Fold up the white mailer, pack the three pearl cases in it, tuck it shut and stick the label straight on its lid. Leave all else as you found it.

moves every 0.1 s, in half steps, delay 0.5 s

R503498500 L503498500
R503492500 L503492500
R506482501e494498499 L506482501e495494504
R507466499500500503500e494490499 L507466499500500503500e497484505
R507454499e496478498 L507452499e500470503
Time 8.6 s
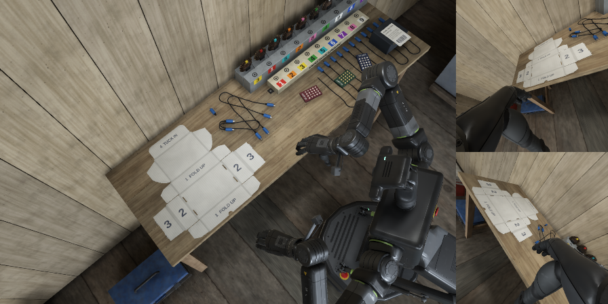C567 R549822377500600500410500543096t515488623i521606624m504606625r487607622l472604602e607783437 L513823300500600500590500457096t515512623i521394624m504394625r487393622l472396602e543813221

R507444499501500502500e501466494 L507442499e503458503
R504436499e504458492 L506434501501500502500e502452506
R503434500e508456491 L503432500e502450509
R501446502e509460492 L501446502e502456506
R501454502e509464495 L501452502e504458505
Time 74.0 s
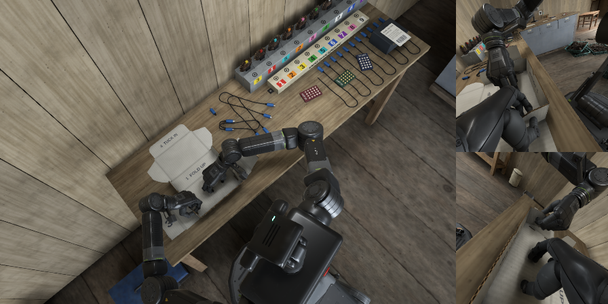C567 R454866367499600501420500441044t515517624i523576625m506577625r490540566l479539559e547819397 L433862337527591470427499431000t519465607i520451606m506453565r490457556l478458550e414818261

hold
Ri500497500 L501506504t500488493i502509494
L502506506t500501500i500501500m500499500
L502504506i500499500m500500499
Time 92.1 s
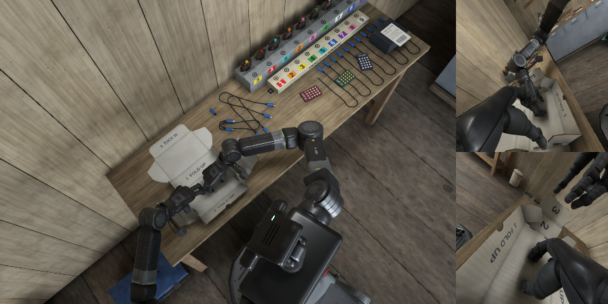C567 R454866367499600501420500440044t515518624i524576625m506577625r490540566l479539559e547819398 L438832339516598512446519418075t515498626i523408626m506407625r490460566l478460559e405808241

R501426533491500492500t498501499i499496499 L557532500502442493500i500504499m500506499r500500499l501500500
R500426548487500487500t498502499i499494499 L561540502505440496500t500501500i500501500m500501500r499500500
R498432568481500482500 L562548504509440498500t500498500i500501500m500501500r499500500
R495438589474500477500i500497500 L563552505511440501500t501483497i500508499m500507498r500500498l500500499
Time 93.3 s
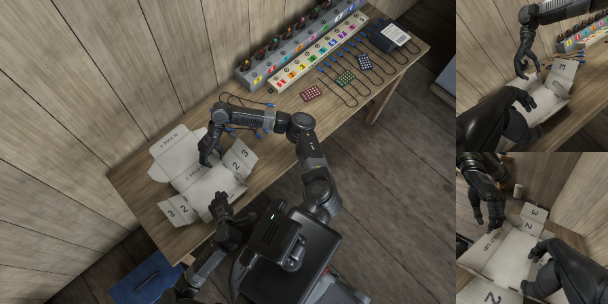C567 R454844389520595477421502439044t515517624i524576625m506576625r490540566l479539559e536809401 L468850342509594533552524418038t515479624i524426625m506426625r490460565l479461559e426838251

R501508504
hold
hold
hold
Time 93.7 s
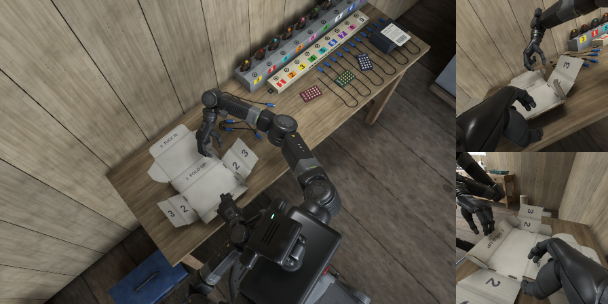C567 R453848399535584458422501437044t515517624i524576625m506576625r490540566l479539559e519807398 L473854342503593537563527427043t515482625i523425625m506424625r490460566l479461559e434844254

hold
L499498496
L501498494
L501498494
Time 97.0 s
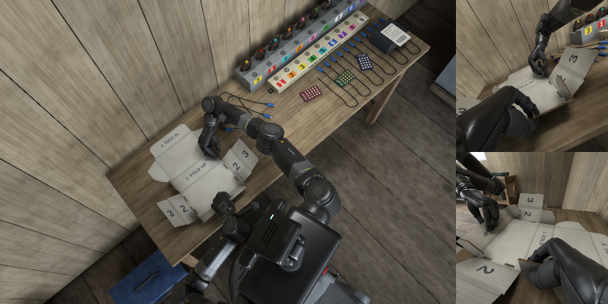C567 R453863400537582457423502437000t515539624i524551626m506552625r490540564l479539557e512811393 L466860349507595532564520426000t515460623i524446626m506444625r490460565l479461558e432842255

R513494482534500529500m500486492r500501498l500500498 L488500510477500478500
R513496482534500529500 L487500513478500479500t505471485r500499498l500499498
R515496480531500529500 L489502512481500482500
R515498480531498529500r499501499l500501499 L491500508486500488500
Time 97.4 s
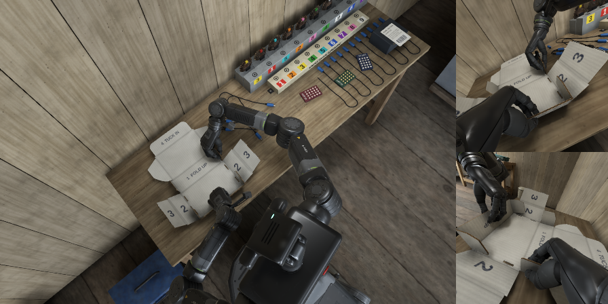C567 R455862399523593473422501437000t515539624i523551625m505552625r491540560l479540555e531813399 L465859351519597517566500424000t514460623i525448624m503445624r490460561l479461555e431839261

R515502480533498528500 L495500504t505470485r499499499l500499499
R515506477533498528500
R514508479531500526500t504531484r500501499
R512508483519500518500 Lr500498499
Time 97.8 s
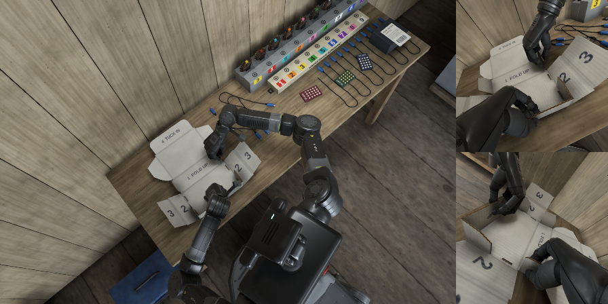C567 R456861397505600494422500438000t515539624i523551625m506551625r491541558l479540552e546813401 L463859352533594501564479426000t514460623i526449624m503446624r490459558l479460553e431836266

hold
R502510493
hold
Li494512494m502514492
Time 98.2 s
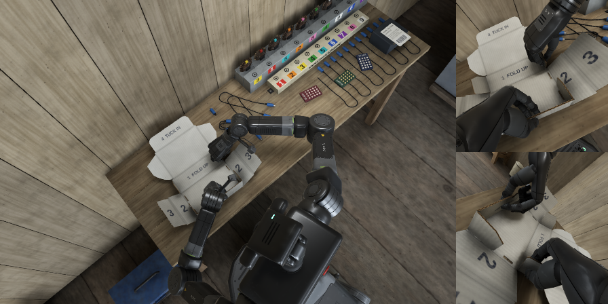C567 R458861395487598515422499438000t515539624i522551625m507551625r490542557l478541551e558812400 L463859353538592495562470427000t514461624i525450624m503446624r490458557l478459551e431835269

R505508496499502498500 L500502497500502500500
R506506501499508498500 L501508492499508498500
R510504500504510502500 L500510487499510498500i500512495m503516491
R511502494511508507500
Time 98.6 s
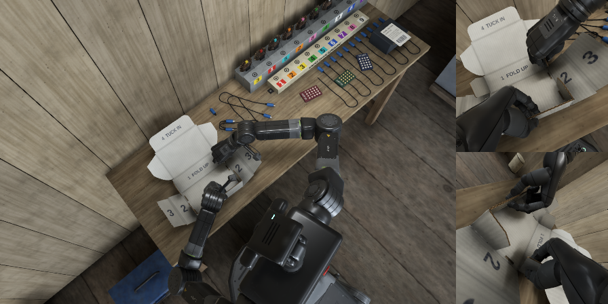C567 R459860394479595524422498438000t515539624i522551625m507551625r490543556l478541551e563811400 L463859353538592495562470427000t514461624i525450624m503446624r490457556l478459551e431835269

R512502490516504510500
R511502488517502512500 Li500512494m499512493
R510504487517500512500
R510506487516500510500
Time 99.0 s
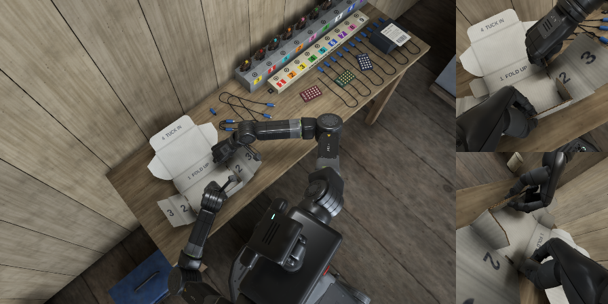C567 R459860394480595524420498440000t515539624i522551625m507551625r490543556l478541551e563811400 L463859353538592494560470425000t513461623i519449624m502446624r490457556l478459551e431835268

R510508484515500509500 Lt504469485m502514492
R512510483512500508500
R510510484511500507500i497484492 Lm503515491
hold
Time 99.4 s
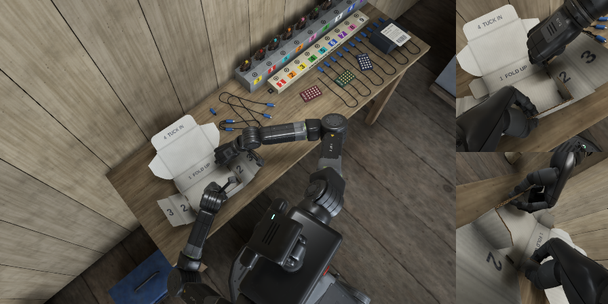C567 R461860393474591533419498442000t515539624i522551625m507551625r490543556l478541551e568810399 L463859352538592493558470424000t514461624i522449624m504446624r490457556l478459551e430835267

hold
Lt503469484m500512494
Li496512495m499510495
R503508497502502499500 L502508496
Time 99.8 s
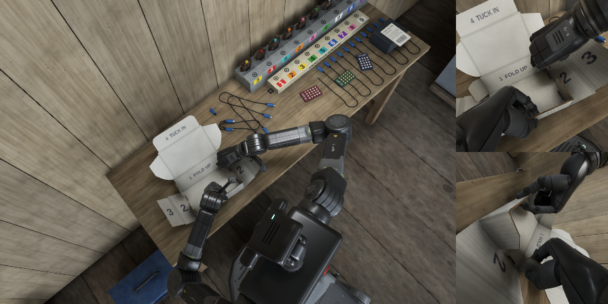C567 R462860392468586541419497442000t514539624i522551625m507551625r490543556l478541551e571810398 L463859352538592493558470424000t513461624i523450624m501446624r490457556l478459551e430835267

R508512494512506508500 L502506493500506500500
R511514491524508517500 L503506487501508502500
R514516486532508521500
R514520486533504522500t506531484m498485491
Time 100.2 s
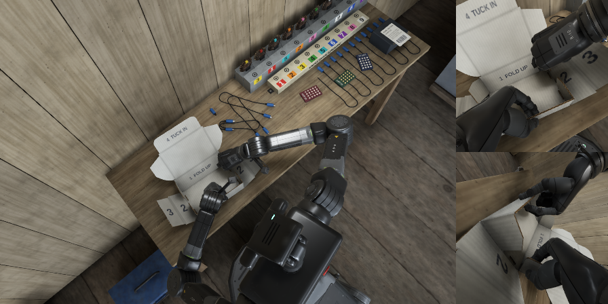C567 R463860391467584542419497441000t514539624i521551625m507551625r490543556l478541551e573810397 L463859352538592493558470424000t514461624i524450624m508447623r490457556l478459551e430835267

R513522487532502521500 L499508493498502501500
R513522487528502519500
R509520492519502511500
Rm500486492
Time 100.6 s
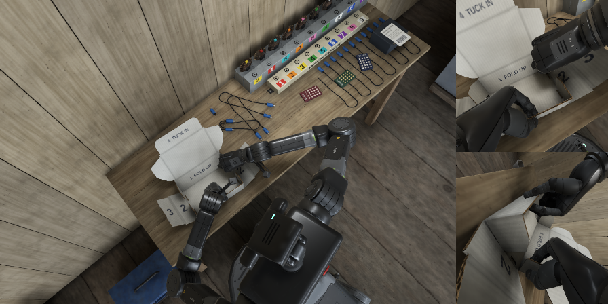C567 R463861390462577551418497444000t514539624i521551625m507551625r490543556l478541551e575811396 L463859351538592493556471422000t513460623i521448625m507446624r490457556l478459551e430835267

R501512502
Lt505470485i499513494m499512494
hold
hold
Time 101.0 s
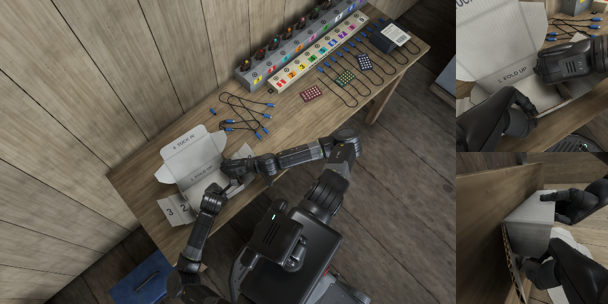C567 R465862388453560564418496443000t513539624i521551625m505551625r490543556l478541551e581819389 L464859351537593493555472422000t513460623i521448625m507446624r490457556l478459551e430835266

R504514499497504497500 L499504493
R507516497496506495500m501487492 L499502493500504500500
R508518494
R508520494495504494500
Rm498485491
hold
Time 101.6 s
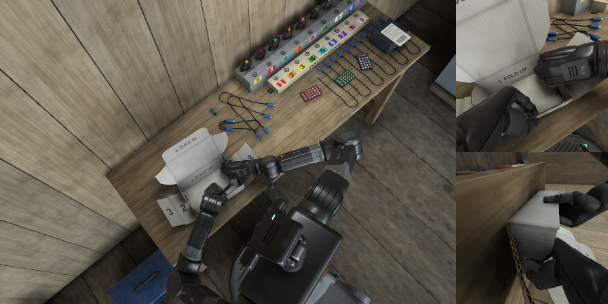C567 R465862388452558566418496443000t513539624i520551625m504551625r490543556l478541551e582821387 L463859351537593493555472422000t514460623i522448625m508446624r490457556l478459551e430835266

hold
R506522498 L501500494
R507528497e502504496 L499498493500502500500
R506528498
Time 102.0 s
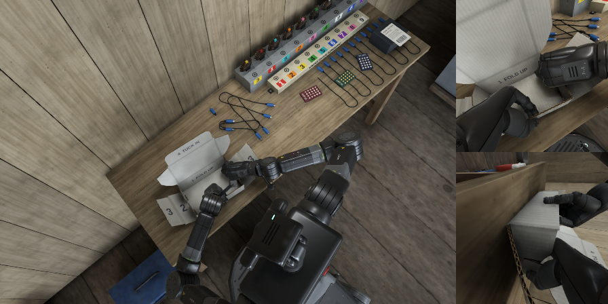C567 R466862387454559566417496445000t513539624i520551625m507551624r490543556l478541551e582821387 L463859350537593493554472421000t514460623i522448625m508446624r490457556l478459551e429835265

Rt507531484m498486492
R504524502
hold
L499500496497502500500
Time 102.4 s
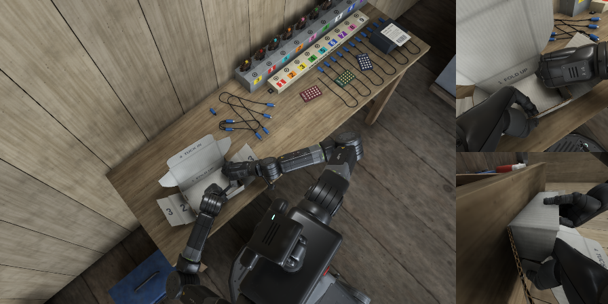C567 R466863386454560565417496445000t512539623i520551625m507551624r490543556l478541551e583821387 L463859350537593493554472421000t515460623i522448625m508446624r490457556l478459551e429835265

Lm497514493
hold
hold
L499500496499502498500
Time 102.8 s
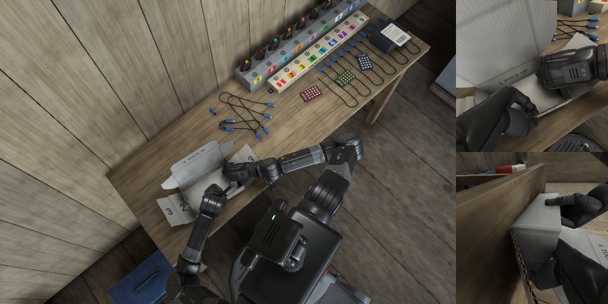C567 R467863386454560565417496445000t512539623i520551625m507551624r490543556l478541551e583821387 L463859350536593493554473420000t515460623i522447625m508445625r490457556l478459551e429835265

R504524502500502497500
R504524502503502500500
hold
Lm496514492
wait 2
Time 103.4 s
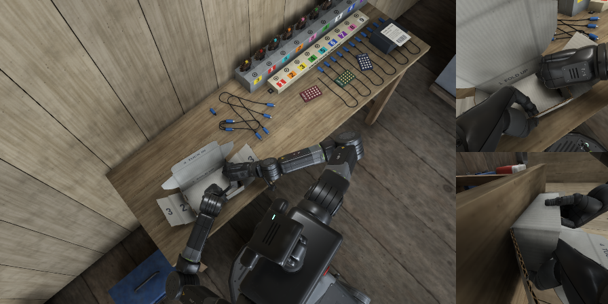C567 R467864386454561565417496445000t511539623i520551625m507551624r490543556l478541551e583821387 L463859350536593493554473420000t515460623i522447625m509445625r490457556l478459551e429835265

hold
Rt508536480i498480490m497484490 Lt502485494i499507497m498508496
R503526500t509537479m497483490 L497498497t501500500i500501500m501500500
Lt500501500i500499500m500499500
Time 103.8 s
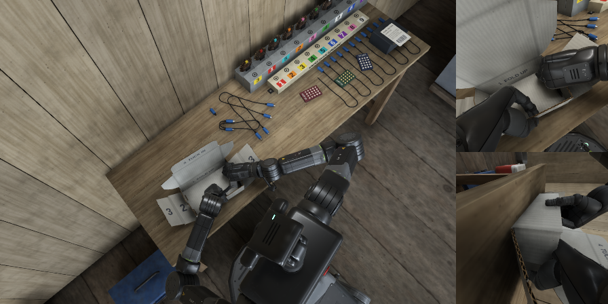C567 R467863386453559565417495444000t512539623i520551625m507551624r490543556l478541551e583821386 L463858350536593493553473420000t515460623i522447625m508445625r490457556l478459551e429835265

Lt500502500i500499500m501498500
Rt509538479 Lt500502500i499498500m500498500
L499500498t500502500i499498500m500498500
Lt500508500i500490499m499492500r500502503l500501501
R504526502503502497500 Lt500514500i501483499m499487500r500501503l501502505
Lt500514500m499488500r500502506l500501504
Li501492500m499492500r500501503l500501503
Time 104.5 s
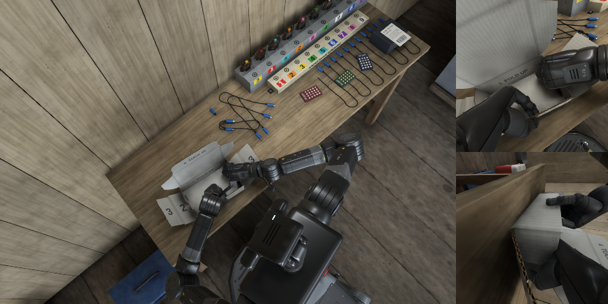C567 R467864385453559565417495444000t512539623i522550625m507551624r490543556l478541551e583821386 L463858349537593492553472420003t515462624i523445626m508443625r490457556l478459551e429835265

Lt500504501l500500502
Lr500500502
L497498500l501500502
L497494500r500500502
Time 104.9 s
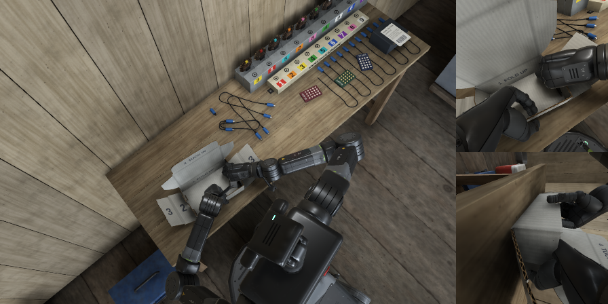C567 R467864385453559565417495444000t512539623i522550625m507551624r490543556l478541551e583821386 L463858349537593492553472420019t515469624i523435625m508435625r490458558l478460553e429835265

L497490500r500500502l500500502
L496484498r500500502l500500502
L488468494502512506500r500500502
L474442490505530516500
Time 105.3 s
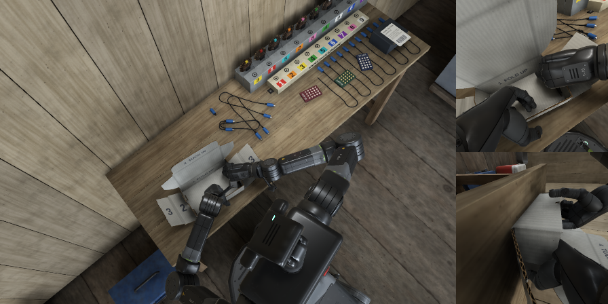C567 R467864385453559565417496444000t512539623i522551625m507551624r490543556l478541551e583821386 L463858349537593492553472420037t515479625i524427625m507427625r490459562l478460557e429835265

L461426483510546525500r500501501
L452426472514552527500
L446438459521552526500
L440452448529550523500
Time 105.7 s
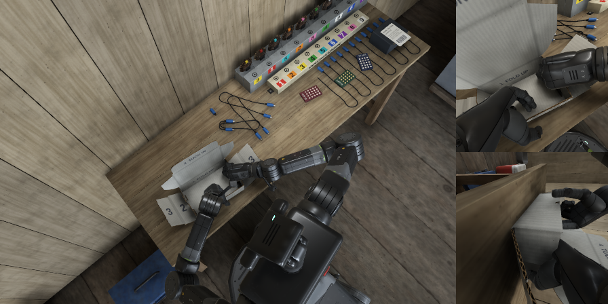C567 R467864385453559565417496444000t512539623i522551625m507551624r490543556l478541551e583821386 L463856349536593492553472420037t515479625i524427625m507427625r490459565l478461559e428834266

L435462439533548522500
L435470435535548521500
L435474435536548520500e473478355
L433474436536548520500e483472352
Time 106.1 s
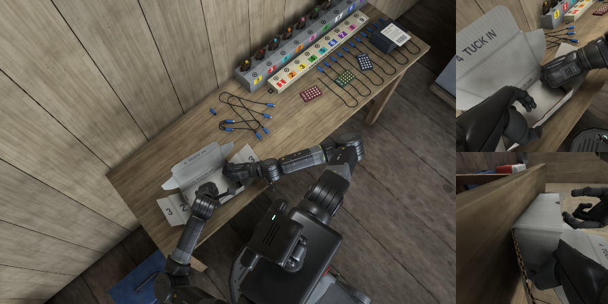C567 R467864385453559565417496444000t512539623i522550625m507551624r490543556l478541551e583821386 L456844345519598491531485406037t515479625i524427625m507427625r490460566l478461559e421827264

L430478438537548517500
L426482446536550512500
L422490457535550508500
L416496472532550505500
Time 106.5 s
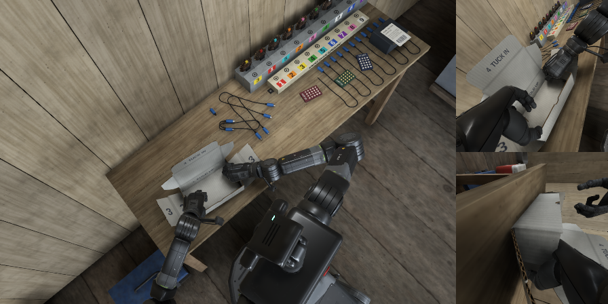C567 R467864385453559565417496444000t512539623i522550625m507551624r490543556l478541551e583821386 L444837335504600508501508400037t515479625i524427625m507427625r490460566l478461559e413823245

L413504485530552499500
L410510493530554496500
L409512499531556493500
L409516499531558493500
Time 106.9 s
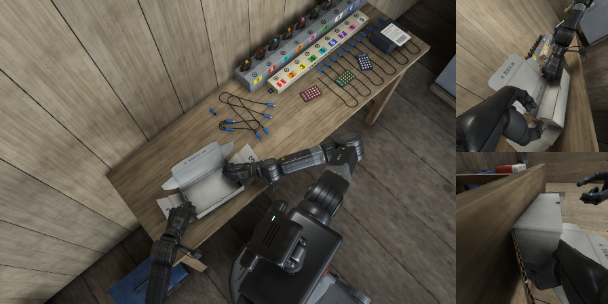C567 R467864385453559566417496444000t512539623i522551625m507551624r490543556l478541551e583821386 L431833324501595531468529410037t515479625i524427625m507427625r490460566l478461559e411818218

L414524502529554492500
L427538505528546490500
L439550508524538488500
L458558511518528488500
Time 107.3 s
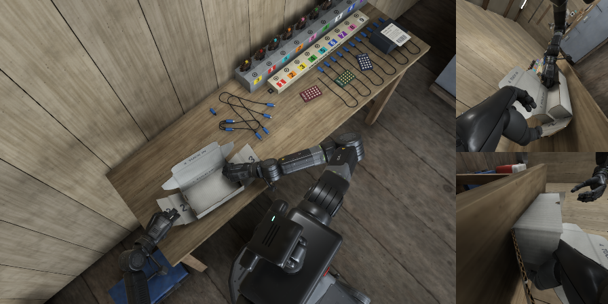C567 R467864385453559566417496444000t512539623i522551625m507551624r490543556l478541551e583821386 L415833322514587547443546432037t515479625i524427625m507427625r490460566l478461559e413818212

L474564513513518487500
L487570516509510485500
L493564513507506487500
L496540508504504492500
